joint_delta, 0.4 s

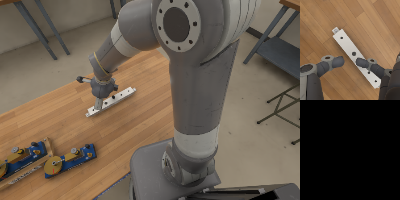R joints -3 11 26 128 2 31 33, 459 257 96, 16 27 -95, 92 -38 5, 26, tips 0 -25 158, 30 122 159, 0 24 160, -30 125 157. Torso joints 745. Base. Camera 6 137 720, 51 -15 -85, -28 -96 0

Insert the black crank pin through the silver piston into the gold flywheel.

R624537544509575444373501t500500500i500503497m500500501r500500500 B500500500
